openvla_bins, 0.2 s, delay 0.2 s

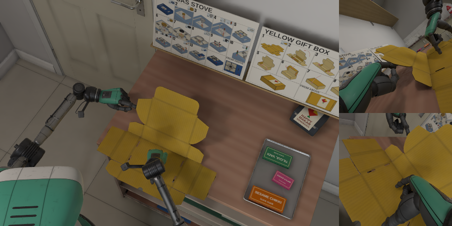R -64 216 1494, 0 58 82, 4 -82 58, 67, tips 15 -12 123, 17 95 127, 6 44 74, -10 40 66, -22 39 60. L -168 -15 1598, 67 44 60, -73 24 64, 0, tips 33 -78 95, 29 -110 122, 5 -40 64, -10 -37 59, -22 -38 55. Base. Camera 1437, -2 -49 -87

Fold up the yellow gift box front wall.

143 128 127 129 112 107 190 128 128 128 128 128 128 128 128 128 128 128 128 128 128 128 108 132 120 119 105 114 0 128 128 128 128 128 128 128 128 128 128 128 128 128 128 128 128 128 128
